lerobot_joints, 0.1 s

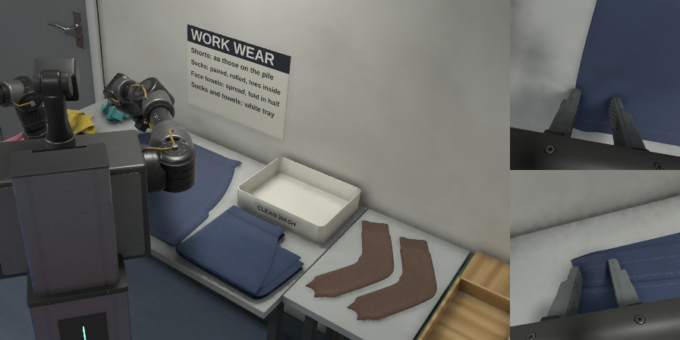R joints 94 5 -127 39 -70 -10 2, 763 -325 768, 38 -52 -76, -80 -59 0, 34. L joints 102 7 -115 75 -62 15 -72, 614 70 765, 8 -12 -99, -80 -60 0, 37. Torso joints 561. Base. Camera -1175 -40 1847, 80 -28 -54, -29 -95 5
{"right_j1.pos": 93.7, "right_j2.pos": 4.5, "right_j3.pos": -126.7, "right_j4.pos": 38.7, "right_j5.pos": -69.9, "right_j6.pos": -10.2, "right_j7.pos": 2.1, "right_grip.pos": 31, "left_j1.pos": 101.8, "left_j2.pos": 7.3, "left_j3.pos": -115.0, "left_j4.pos": 75.5, "left_j5.pos": -61.8, "left_j6.pos": 15.0, "left_j7.pos": -72.5, "left_grip.pos": 34, "t1.pos": 561.1, "forward.pos": 0.0, "left.pos": 0.0, "turn_left.pos": 0.0}

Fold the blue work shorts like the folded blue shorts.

{"right_j1.pos": 93.7, "right_j2.pos": 5.4, "right_j3.pos": -126.4, "right_j4.pos": 40.1, "right_j5.pos": -69.8, "right_j6.pos": -10.6, "right_j7.pos": 2.5, "right_grip.pos": 29, "left_j1.pos": 101.6, "left_j2.pos": 7.2, "left_j3.pos": -114.9, "left_j4.pos": 75.8, "left_j5.pos": -61.7, "left_j6.pos": 14.7, "left_j7.pos": -72.1, "left_grip.pos": 29, "t1.pos": 560.7, "forward.pos": 0.0, "left.pos": 0.0, "turn_left.pos": 0.0}
